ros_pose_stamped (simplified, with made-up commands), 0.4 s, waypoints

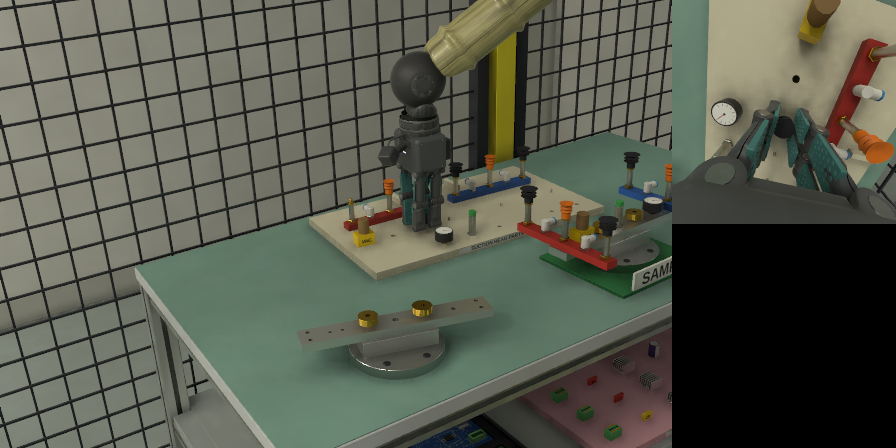R 876 -133 37, 0 0 -100, 84 -54 0, 21. Base. Camera 298 936 570, 53 -75 -41, -83 -55 -7
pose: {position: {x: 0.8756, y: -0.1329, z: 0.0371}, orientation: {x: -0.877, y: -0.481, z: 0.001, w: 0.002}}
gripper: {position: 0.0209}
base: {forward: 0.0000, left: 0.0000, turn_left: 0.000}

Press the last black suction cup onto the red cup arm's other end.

pose: {position: {x: 0.8757, y: -0.1331, z: 0.0478}, orientation: {x: -0.876, y: -0.481, z: 0.000, w: 0.002}}
gripper: {position: 0.0002}
